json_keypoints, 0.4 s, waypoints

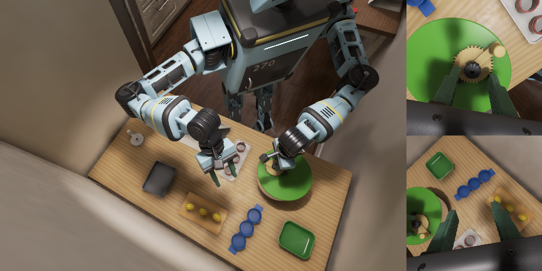R 466 -371 348, 55 9 -83, 16 -99 -1, 50. L 447 -140 184, 2 -2 -100, -97 24 -2, 42. Base. Camera 617 -449 1047, -41 8 -91, 34 94 -7
{"right": {"points": [400.6, -381.9, 447.8, 460.6, -336.3, 348.1, 471.8, -405.1, 347.7]}, "left": {"points": [444.7, -137.1, 303.9, 417.1, -132.7, 183.3, 476.9, -147.2, 184.7]}, "base": [0.0, 0.0, 0.000]}

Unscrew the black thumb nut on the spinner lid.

{"right": {"points": [400.5, -381.6, 448.0, 460.5, -335.9, 348.3, 471.7, -404.7, 347.9]}, "left": {"points": [450.3, -140.4, 274.8, 420.4, -133.3, 154.8, 480.3, -147.8, 154.8]}, "base": [-0.2, 0.2, 0.000]}
